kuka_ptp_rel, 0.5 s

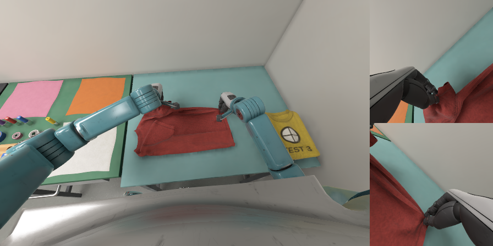R joints 9 17 -15 112 2 -68 22, 490 -219 41, 14 0 -99, 99 -1 14, 0, tips 16 40 125, 22 53 127, 4 48 125. L joints 51 22 -69 101 8 -81 68, 526 61 85, 14 0 -99, -99 0 -14, 0, tips 15 -38 125, 22 -51 126, 4 -49 124. Torso joints 339. Base. Head -6 60. Camera 124 -7 577, 50 -5 -87, -10 -99 0

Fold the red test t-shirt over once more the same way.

R: PTP_REL {A1 -7.28, A2 0.33, A3 0.75, A4 5.34, A5 -4.99, A6 7.18, A7 2.09}
L: PTP_REL {A1 -5.19, A2 3.55, A3 -3.52, A4 14.39, A5 -11.33, A6 -7.25, A7 5.25}
